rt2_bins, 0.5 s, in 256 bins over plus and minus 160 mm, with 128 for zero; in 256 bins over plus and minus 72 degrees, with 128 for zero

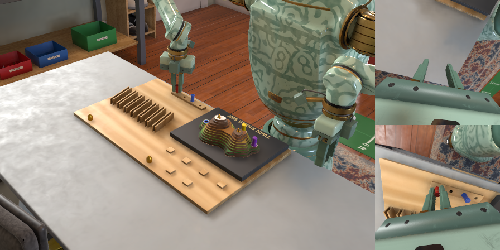R 369 -259 41, 0 0 -100, -59 81 0, 12. L 397 354 144, 0 0 -100, -98 -18 0, 44. Base. Camera 1154 757 755, -53 -64 -56, -78 62 3

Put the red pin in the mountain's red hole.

0 135 205 160 128 128 128 254 128 128 128 128 128 128 154 128 128 128
